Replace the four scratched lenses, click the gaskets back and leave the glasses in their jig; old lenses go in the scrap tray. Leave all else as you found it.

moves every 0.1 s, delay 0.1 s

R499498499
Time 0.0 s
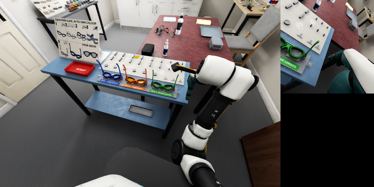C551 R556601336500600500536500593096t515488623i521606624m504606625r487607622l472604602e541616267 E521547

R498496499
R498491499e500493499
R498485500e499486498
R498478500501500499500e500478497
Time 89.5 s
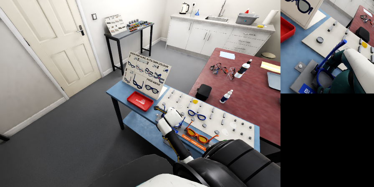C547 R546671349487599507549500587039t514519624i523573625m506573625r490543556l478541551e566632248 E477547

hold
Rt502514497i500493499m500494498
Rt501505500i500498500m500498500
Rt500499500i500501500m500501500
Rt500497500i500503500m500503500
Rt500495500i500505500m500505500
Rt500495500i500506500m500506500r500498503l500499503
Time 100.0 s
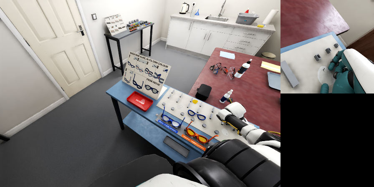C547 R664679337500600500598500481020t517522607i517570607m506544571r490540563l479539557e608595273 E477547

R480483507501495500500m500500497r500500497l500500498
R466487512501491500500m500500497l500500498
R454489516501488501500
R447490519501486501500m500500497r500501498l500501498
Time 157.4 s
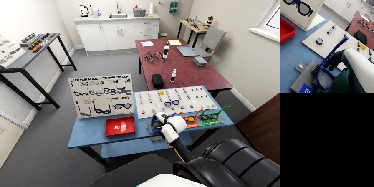C547 R528672338483599501473494596051t515514625i524579626m506580625r490540563l478539557e572629239 E477547

hold
Rr500500502l501500502
R499497501r500500502
R499490501
R499483501500499500500
R499480500500500500500
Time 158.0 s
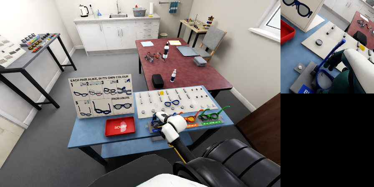C547 R528671338483599502473494596051t515514625i524579626m507580625r490540566l479539560e572629240 E477547

R499482501500502500500
R498486505500504499500
R497490512499506499500
R495494523499509499500
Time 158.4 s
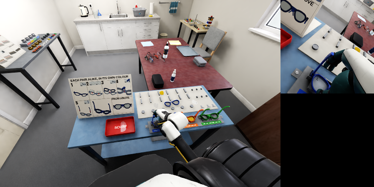C547 R528664339484599502476494597051t515514625i524579626m507580625r490540566l479539560e574628241 E477547

R494496534499512499500
R493496544498515499500
R492495549498517498500
R492495549499518498500
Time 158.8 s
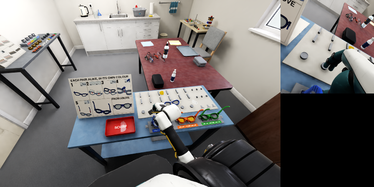C547 R526662351485599503491496599051t515514625i524579626m507580625r490540566l479539560e563633252 E477547

R492495544499516498500
R494496534499513498500
R496496523500509499500
R498498510500505499500
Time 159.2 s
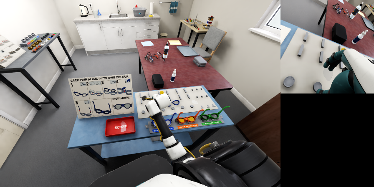C547 R524661369488599503514498599051t515514625i524580626m507580625r490540566l479539560e548635267 E477547

hold
hold
hold
hold
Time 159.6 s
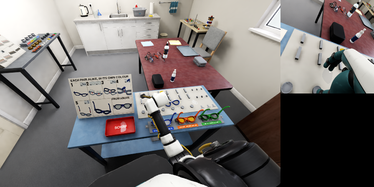C547 R524661371488599504517498599051t515514625i524580626m507580625r490540566l479539560e545635270 E477547

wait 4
Rt500496500i499505501m499494498
Rt500488501i496514501m498479487
Rt500480500i494521500m499467468
Rt500479498i494520497m500473460
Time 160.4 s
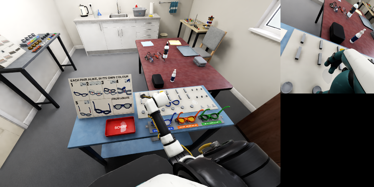C547 R524661371488599504517498599056t515506626i521589627m505565617r490540566l479539560e545635270 E477547

Rt500486497i495512497m501486469
Rm501495484
Rm501498493
Rm500500494
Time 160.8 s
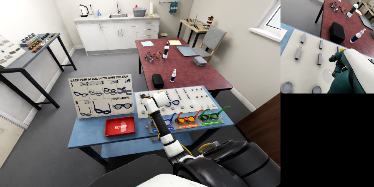C547 R524661371488599504517498599070t515489623i516605624m506544580r490540566l479539560e545635270 E477547

Rt501503501i500496501
R499497499t501516501i500483499
R499496499t500517498i499483498
R499496499t500514495i500486492
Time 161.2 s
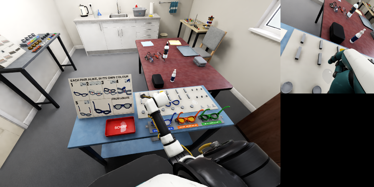C547 R524661371488599504517498599063t515493624i515598625m506544574r490540566l479539560e545635270 E477547

Rt500510489i501488484
Rt501511488i501493491
Rt500506499i500496499m500500499r500500499l500500499
Rt500502496i500499497m501500500r500500501l500499500
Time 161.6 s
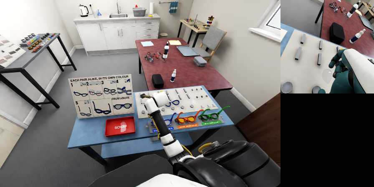C547 R524660371488599504517498599032t516514612i516579611m506544574r490540566l479539560e545635270 E477547

Rt500501497i500499498r501500500 B500499500
Rt500507495i501495497m500500498r500500498l500500498 B499494500
Rt500501496i500501499m499500500r500501500l500501500 B498485500
R502499500t499501501i500498499m500500499r500500499l500501499 B497475500
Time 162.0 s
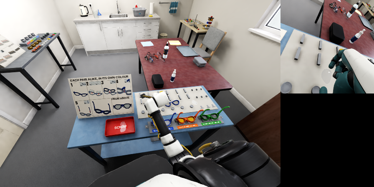C547 R524660371489599504517498599029t516517610i516577610m507544574r490540565l479539559e546635270 E477547

Rt500497499i499503499m500500501r500500501l500500501 B496466500
Rt500501499i500497498m501500500l501500500 B495461499
Rt500497500i500502500m500500501l501500501 B495458499
Rt500502500i501497499m500500499r500500499l500500499 B494457500
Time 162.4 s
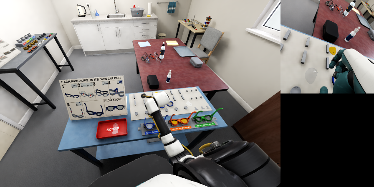C547 R524660371488599504517498599027t516517609i516576608m507544573r490540565l479539559e543634269 E477547

Rt500499498i500502499m500500501r500500501l500500501 B495458500
Ri500502499 B495462500
Rl500500501 B496470499
B497478500
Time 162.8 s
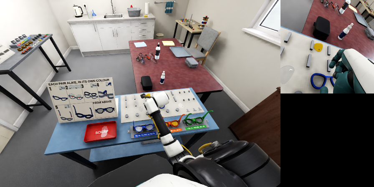C547 R523660371488599504517498599029t516516607i516577607m507544574r490540566l479539560e542634269 E477547

B499487500
hold
hold
hold
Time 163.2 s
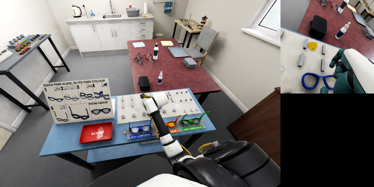C547 R523660370488599504517498599030t516516607i516578607m507544574r490540566l479539560e543635269 E477547

hold
hold
R508501501500504500500
R514502501499508499500
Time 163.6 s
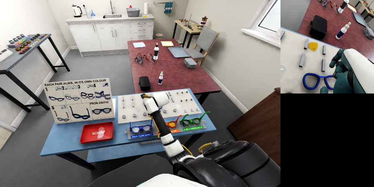C547 R524660371488599504517498599030t516516607i516578607m507544574r490540566l479539560e545634270 E477547

R522504502499513499500
R528506503499516499500
R533508503498519498500
R534508504498519498500
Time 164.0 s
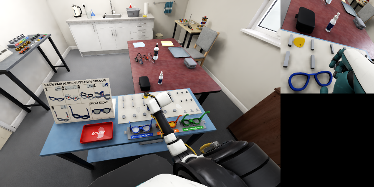C547 R534662372490599504535499594030t516516607i516578607m507544574r490540566l479539560e549634271 E477547

R534507504498519498500
R534507504498519498500
R533507504498519498500
R534507504498519498500
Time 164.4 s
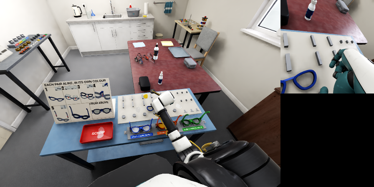C547 R548666374493600503559501581030t516516607i516578607m507544574r490540566l479539560e555632274 E477547

R534508504498520498500
R534508504499519498500
R534507504499519498500
R534507503498519498500
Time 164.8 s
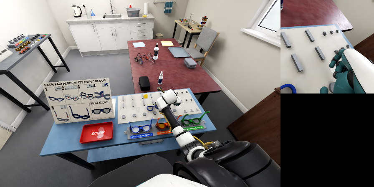C547 R562670376496600503578501562030t516516607i516578607m507544574r490540566l479539560e559630279 E477547

R532507504498519498500
R529506504498517498500
R524504503499513498500
R516502501499509499500
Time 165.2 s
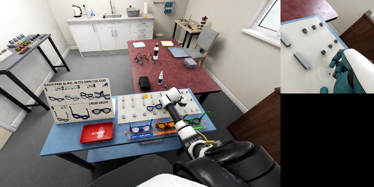C547 R575673378499600501591501541030t516516607i516578607m507544574r490540566l479539560e561626285 E477547

R508500499500505499500
hold
R500499499
hold
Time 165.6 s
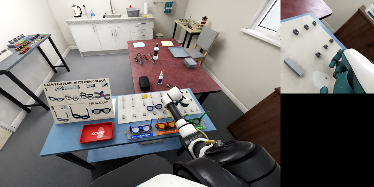C547 R578674378500600500594500535030t516516607i516578607m507544574r490540566l479539560e562625287 E477547

hold
R498503498
R497508498499499500500
R498510498
R499508499
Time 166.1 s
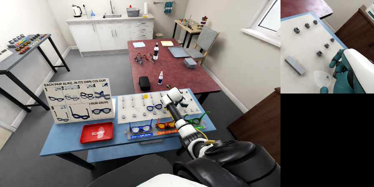C547 R578675378500600500593500536030t516516607i516578607m507544574r490540566l479539560e561626287 E477547

R499504499
hold
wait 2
R499500499
R499502499
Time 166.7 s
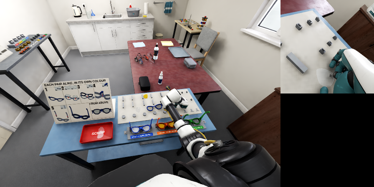C547 R578678378500600499593500536030t516516607i516578607m507544574r490540566l479539560e560626287 E477547

R499503499
R499503499
R499498499
hold
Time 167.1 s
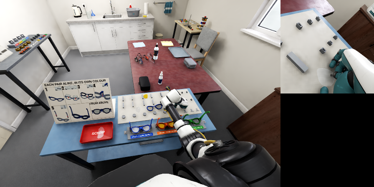C547 R578679378500600500593500536030t515516607i516578607m507544574r490540566l479539560e560626288 E477547

hold
hold
hold
hold
hold
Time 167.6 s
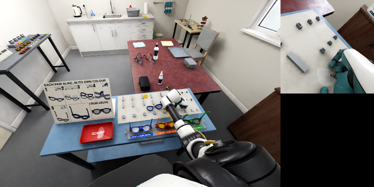C547 R578679378500600499593500536030t516516607i516578607m507544574r490540566l479539560e560626287 E477547

R499499499t501505499i500495500
hold
Rt501505500i501495500
Ri501495500
Rt500502500i500495500
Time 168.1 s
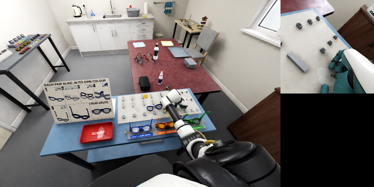C547 R578679378500600499593500536022t517521606i517573607m507544574r490540566l479539560e560626287 E477547

Ri500495500
Rt500498500i500500501
Rt500500499i500498499m500500499r500500499l500500499
Rt500502499i501497499m500500497r500500497l501500497
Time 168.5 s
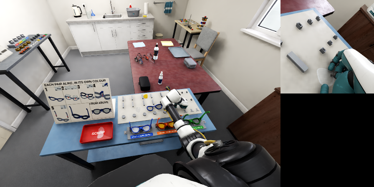C547 R578679378500600499593500536021t517521606i517570608m507544574r490540566l479539560e560626287 E477547

Rt500504499i501495498
Ri501495499m500500497r500500497l501500497
Rm500500497r500500497l500500498
Rm500500497r500500497l500500498
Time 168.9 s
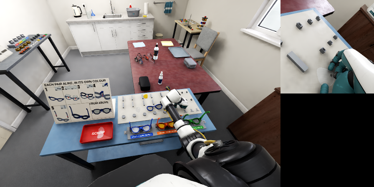C547 R577679378500600499593500536020t517522606i517570608m507544571r490540563l479539556e560626287 E477547

Rm500500497r500500497l500500498
hold
Rm500500497r500501498l500501498
R500499500498500499500
R500499500495500498500
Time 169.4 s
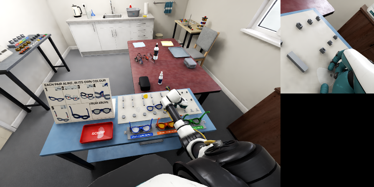C547 R578679378500600499593500536020t517522607i517570608m507544566r491541559l479540553e560626287 E477547

R499499501490500496500m500501498r499501499l500501499
R499499501486500495500
R499499502484500494500
R499499502482500493500
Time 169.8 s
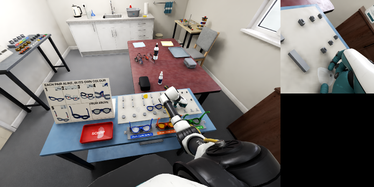C547 R578679378505599485593501536020t517522607i517570608m507545564r490542558l478541552e555624293 E477547

R498500501483500493500
R498500501485500494500
R498497500489500496500
R498492499493500497500
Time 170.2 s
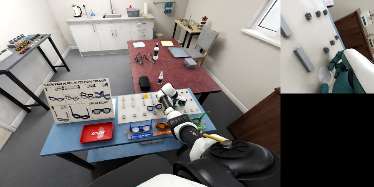C547 R578678378514592464593500536020t517522607i517570608m507545564r490542558l478541552e546617305 E477547

R499482499497498498500
R498470501499494499500
R497462503500490498500
R496457505500487498500
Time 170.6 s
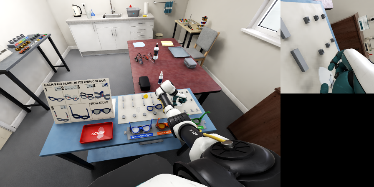C547 R577671378518590461591500541020t517522607i517570608m507545564r490542558l478541552e545616306 E477547

R496459506499487498500
R496467506499489498500
R497480503499493499500
hold
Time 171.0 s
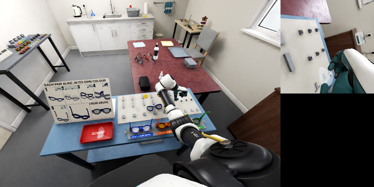C547 R576658381526590464584498554020t517522607i517570608m507545564r490542558l478541552e548618304 E477547

R500496499
hold
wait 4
R499497498
hold
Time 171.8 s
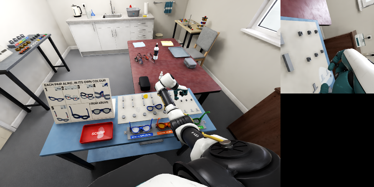C547 R576656381527589464582498556020t517522607i517570608m507545564r490542558l478541552e548618304 E477547

hold
hold
B500503500
B501513500
B503527500
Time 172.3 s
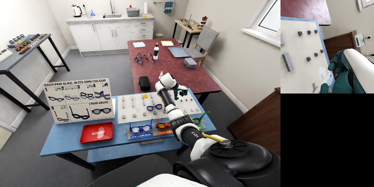C547 R576655381527589464582498556020t517522607i517570608m507545564r490542558l478541552e548618304 E477547

B505541500
B506551500
B507558500
B507561500
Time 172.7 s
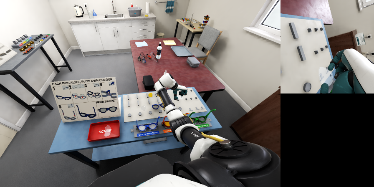C547 R574655380527589464582498556020t517522607i517570608m507545564r490542558l478541552e546618303 E477547

B507561500
R504500500 B506556500
B505547500
B504537500
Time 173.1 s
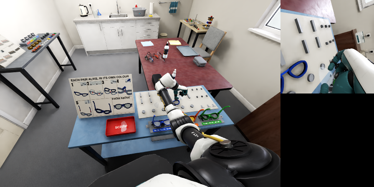C547 R577655381527589464582498557020t517522607i517570608m507545564r490542558l478541552e550618304 E477547

B503523500
hold
hold
hold
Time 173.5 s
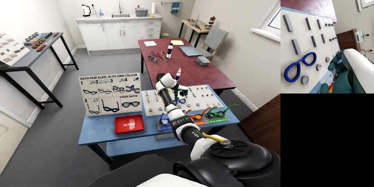C547 R578655381527589464582498556020t517522607i517570608m507545564r490542558l478541552e551618305 E477547

hold
hold
hold
hold
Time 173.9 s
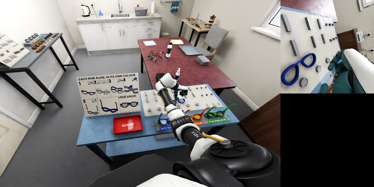C547 R576656381527589464583498556020t517522607i517570608m507545564r490542558l478541552e547618303 E477547

hold
hold
hold
hold
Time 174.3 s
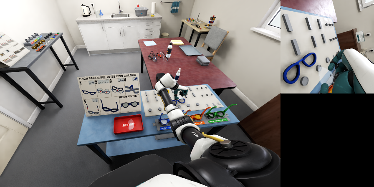C547 R576655381527589464582498557020t517522607i517570608m507545564r490542558l478541552e549618304 E477547

R495497491500496499500
R490496484500492499500t498502499r500501499
R484496474500488498500
R481495469499485498500
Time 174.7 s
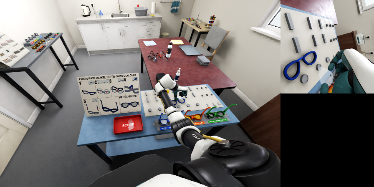C547 R575655379529589464581498559020t517522607i517570608m507545564r490542558l478541552e549620300 E477547

R479495465499483498500
R479494465499482497500
R478496464499482497500
R478496464499482497500
